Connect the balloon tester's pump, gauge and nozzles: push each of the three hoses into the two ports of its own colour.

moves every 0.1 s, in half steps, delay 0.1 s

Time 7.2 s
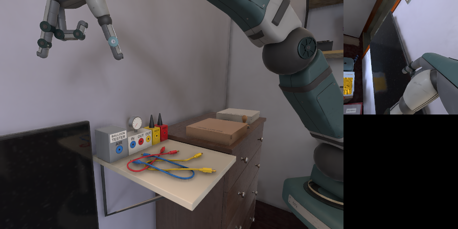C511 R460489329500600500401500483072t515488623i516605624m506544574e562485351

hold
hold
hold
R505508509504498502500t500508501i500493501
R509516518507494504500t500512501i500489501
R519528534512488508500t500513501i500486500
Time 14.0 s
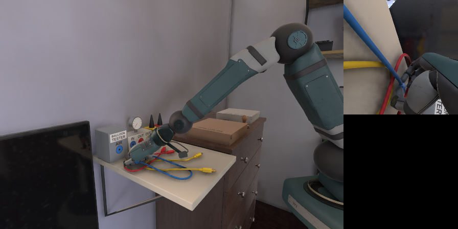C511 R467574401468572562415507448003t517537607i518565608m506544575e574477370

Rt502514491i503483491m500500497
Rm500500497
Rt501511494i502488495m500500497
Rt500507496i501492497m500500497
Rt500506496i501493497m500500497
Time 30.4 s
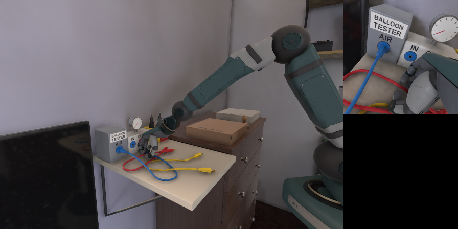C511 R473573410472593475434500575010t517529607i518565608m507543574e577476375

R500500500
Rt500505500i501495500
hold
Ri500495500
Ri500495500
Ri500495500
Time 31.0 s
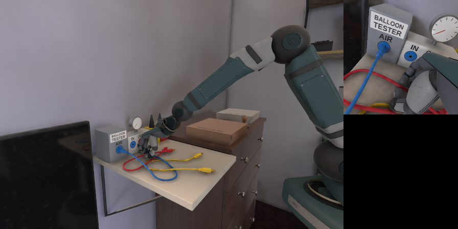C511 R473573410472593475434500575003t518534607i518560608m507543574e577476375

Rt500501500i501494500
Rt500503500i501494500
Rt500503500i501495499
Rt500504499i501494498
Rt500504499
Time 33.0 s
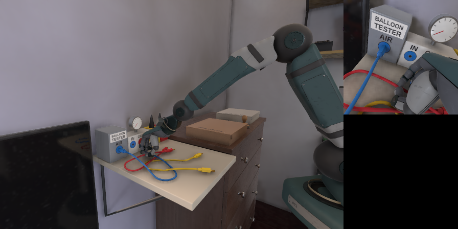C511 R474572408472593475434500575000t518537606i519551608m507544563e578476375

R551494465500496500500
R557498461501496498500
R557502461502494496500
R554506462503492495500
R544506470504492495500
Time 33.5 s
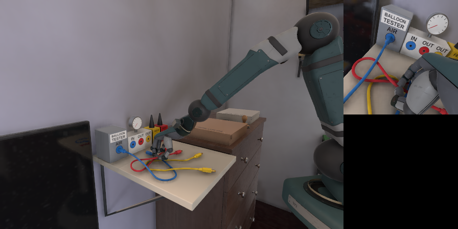C511 R488572400474593475431500572000t518537606i519551608m507545563e589471370

R531504477504494497500
R515502487
hold
hold
hold
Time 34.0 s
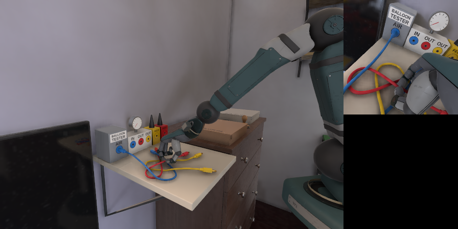C511 R493573396476594476428500570000t518537606i519551608m507545563e594469367

hold
Rt502518489i504484488
Rt501512493i502490492m500500502
Rt500500498i500504498m500500504
R499502502t499492500i498514500m499500508
Rt499489501i497515500
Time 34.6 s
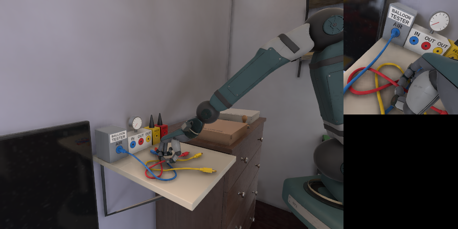C511 R493573396476594476428500570000t518537605i519554607m507545566e594469367

Rt500490502i498512501m500500506
R500498500t500496500i499504500m500500502
R497492501501498498500m500500502
R496478503504494497500i500499500m500499502
R494464504509490495500
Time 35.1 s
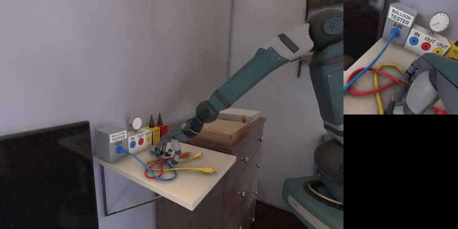C511 R493572396477594476428500569014t517527606i517568608m506544573e594470367

R490460506518476491500
R480464508530460484500
R471476513542442478500
R465482516549430473500
R465486516553422470500
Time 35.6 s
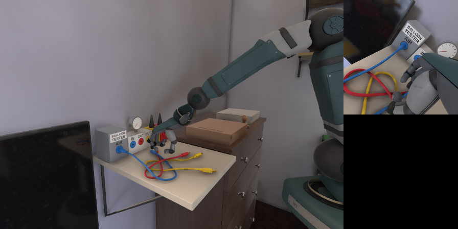C511 R489564399494600496409497541013t517527606i517567608m506543574e594469367

R463488515552420472500
R466490515548422475500
R469490514543426476500
R477492511534442481500
R484496505521460488500
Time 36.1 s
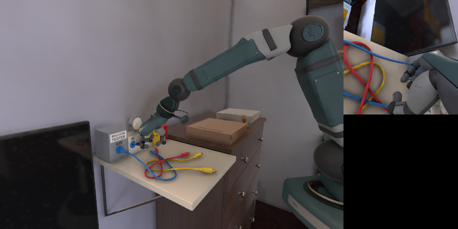C511 R481560405506592539404516477013t517527606i517567608m506543574e583473370

R492498503512480495500
hold
hold
hold
R504510520507496508500
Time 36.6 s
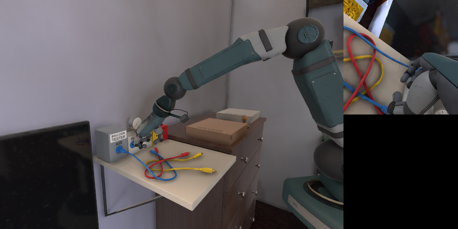C511 R479560406504589546408521466013t517527606i517567608m506543574e581474370

R505522540517490515500
R508532557525488521500
R509534563530488521500
R508538555523492516500
R506540543513498509500
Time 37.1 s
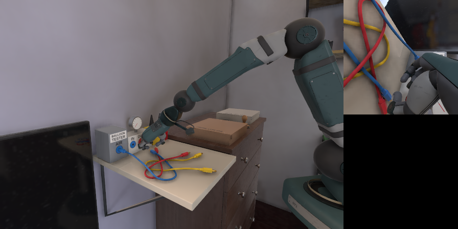C511 R480566418488579561409515462013t517527606i517567608m506543574e583473372

R500536522
R495528506502500501500
R487518494502498501500
R481514488500496500500
R482510487500496500500
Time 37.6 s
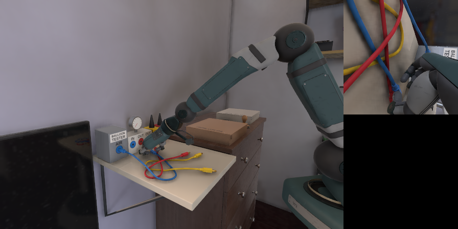C511 R479573421485576564409514461013t517527606i517567608m506543574e578476374

R486508488t500501501
R491506491500498500500t501501501
hold
hold
hold
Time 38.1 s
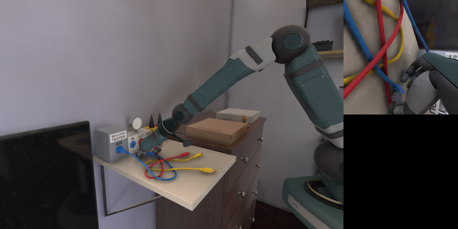C511 R476574419484576563410514460013t517527607i517566608m506543574e576477374

Rt501500500i501496500
Ri500495500
hold
Ri501495500
Ri501495500
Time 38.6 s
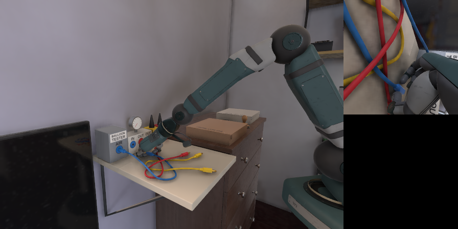C511 R476574419483576563410514460011t517527607i518562608m506543574e576477374

Ri501495500
Ri500495500
Rt500503499i500498499
Rt501510496i501493496m500500498
Rt502516493i503488492m500500497
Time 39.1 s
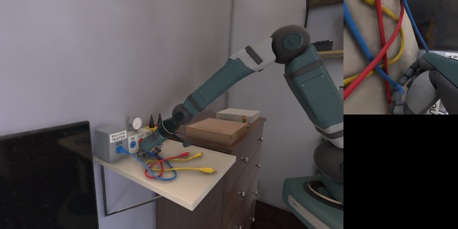C511 R476574419484576563410514460007t517528606i518557608m506543574e576477374

Rt502515493i503487491m500500497
Rt501511495i503488493m500500497
Rt501513494i503486492m500500497
Rt501515492i503484490m500500497
Rt501516491i504483489m500500497
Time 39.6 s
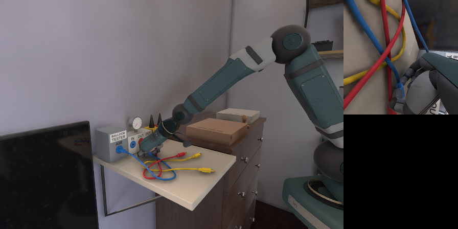C511 R476574419484576563410514460002t518533607i518557608m506544569e576477374

Rm500500497
Rt501515491m500500497
Rm500500497
hold
R497496501501498494500
R496488498500494487500m500501499
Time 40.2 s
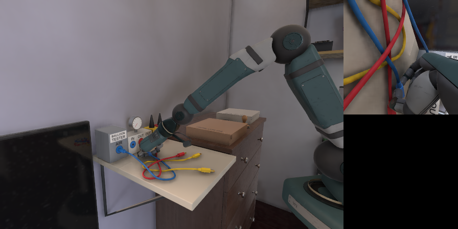C511 R476574419484576563410514460002t518533607i518557608m507544564e576477374

R494476495499490475500t501514492i503484490m500501499
R493470492499484466500t501512493i503485491m500501499
R487472494499480462500t500507495i502489493m500501498
R481478493500476460500m500501499
R478484494498474459500t500509495i502488492
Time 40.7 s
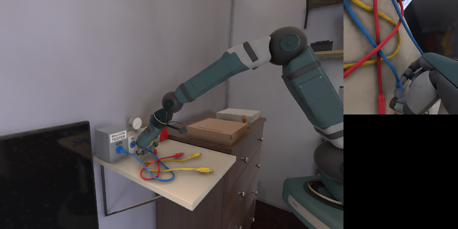C511 R475569417494579562420533450003t518533607i519557609m507545563e573478375

R477486493496472458500t500511494i503486491
R477486493495472460500t501512492i502485489
R478488494494474462500t502514492i500484489
R484490497494480471500t502515491i503483487
R490494497496486480500t501513492i503484489
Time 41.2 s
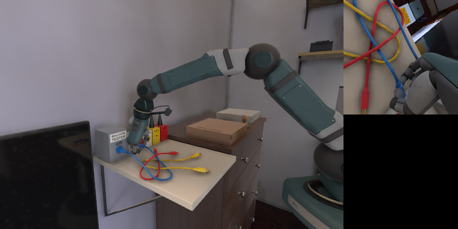C511 R470565416508580560451555433003t518533607i519557608m506545562e559489378

R496496498498492490500
R498498499
Rt500515491i504483488
hold
hold
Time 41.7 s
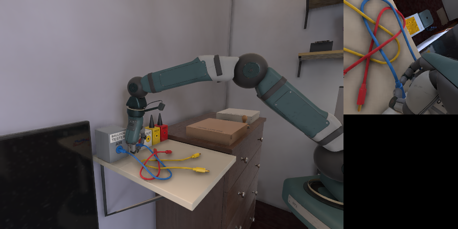C511 R468564415511580559461558429003t519533607i519557608m506545562e554493379

hold
R501502503505492509500
R500506504509486518500
R502508505513480524500
R500510504513480524500
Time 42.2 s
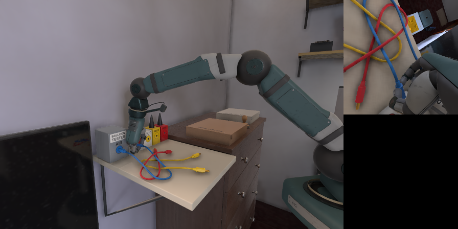C511 R468565416504578562461558429003t519533607i518557608m506545562e557490378

R496508505511484519500
R493504505506492510500
R493502505503496504500t500513492i504484489
R493500505t499509494i503487491
Rt498506496i502490494
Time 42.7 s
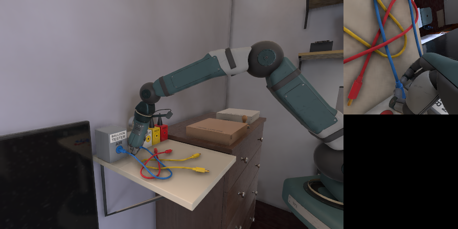C511 R466567418487573567461559429003t519533607i518557608m506545562e562486377

Rt498508495i503488492
Rt498510494i503487491
Rt498511493i503485490
Rt498513492i503484489
Rt499515491i504483487
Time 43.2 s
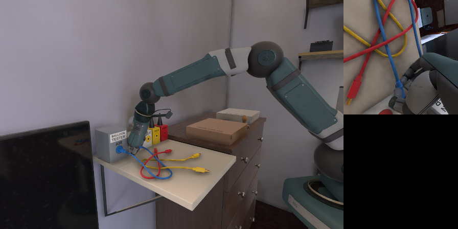C511 R466566418486572568461559429003t520533607i519557608m506545562e562486377

hold
hold
R500500500t499515491i504483488
R503500499
R504498497
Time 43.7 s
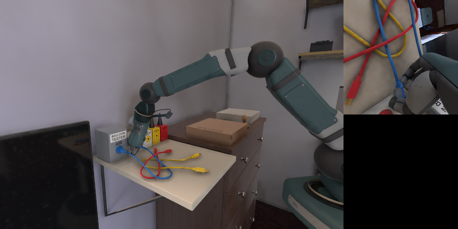C511 R466566418486572568461559429003t519533607i518557608m506545562e562486377

R504496497t498511493i503486490
Rt497506496i502489493m500500499
Rt497505497i502490494
Rm500499500
Rm500500501
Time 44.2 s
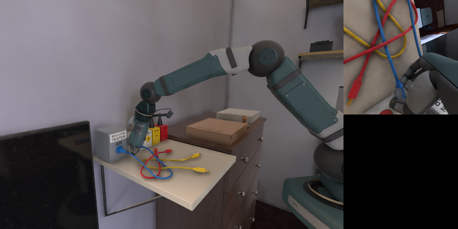C511 R467566417486572568461559429003t518533607i518557608m507546561e563485377

hold
hold
hold
R502498501
R501496503
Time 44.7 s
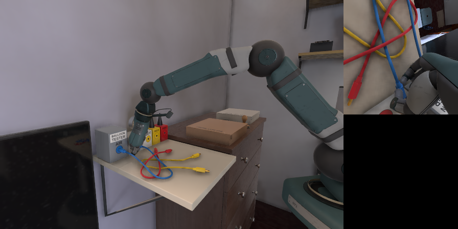C511 R467566417486572568461559429003t517533607i518557608m506545562e563485377

R497496505
R493498505
R494500504
R496500503
hold
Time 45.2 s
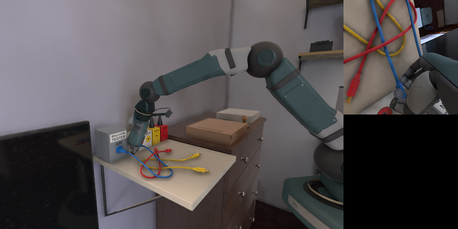C511 R466565418487572568461559429003t517533607i518557608m506545562e562486377

Rt499506496i502489493
Rt500508495i503488491
Rt500509494i503486490
Rt500511493i503485489
R497502501t499509495i503486491
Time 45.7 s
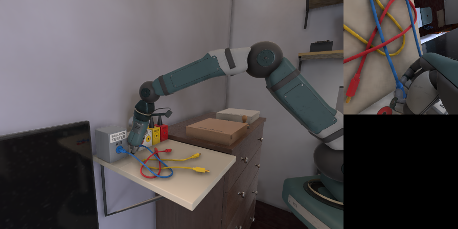C511 R466565419487572568461559429003t517533607i519557608m506545562e562486377

R496504500t499508495i502488492
R493504501t499509495i502487491
R491504505t499511494i503485490
R493504505t500513492i504484488
R495504502500500500500t499515491i504482487
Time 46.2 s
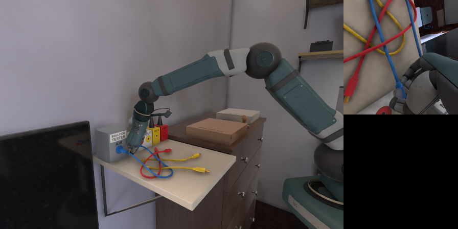C511 R465566419486572568461559429003t518533607i518557608m506545562e561487377

hold
hold
R496504503
R493504505
R489502508
